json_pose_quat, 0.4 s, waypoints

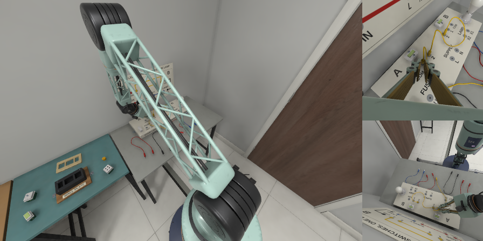R 881 -153 877, 30 -50 -81, -87 -49 -3, 11. Base. Camera 41 157 1631, 55 -47 -69, -65 -76 0
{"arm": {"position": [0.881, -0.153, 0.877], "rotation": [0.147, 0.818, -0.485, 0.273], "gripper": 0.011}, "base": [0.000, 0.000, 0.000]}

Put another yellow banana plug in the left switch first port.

{"arm": {"position": [0.881, -0.153, 0.860], "rotation": [0.144, 0.820, -0.486, 0.268], "gripper": 0.000}}
